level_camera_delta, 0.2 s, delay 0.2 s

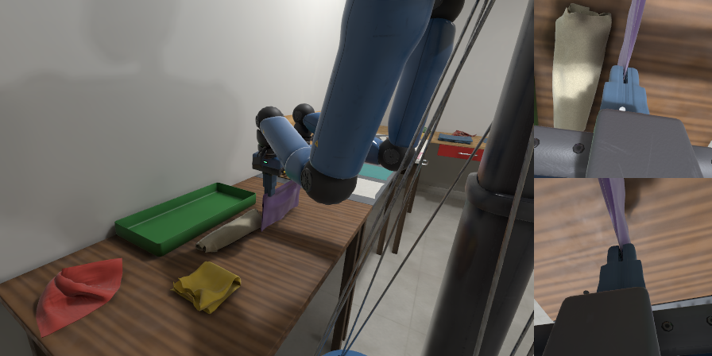R 125 317 969, -1 100 4, -84 -3 54, 2. L 22 315 808, 4 99 14, 84 4 -54, 2. Base. Camera 456, 1 32 95, 100 -4 0

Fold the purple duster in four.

R502516499501500499498 L501516499502500498503 B500500500
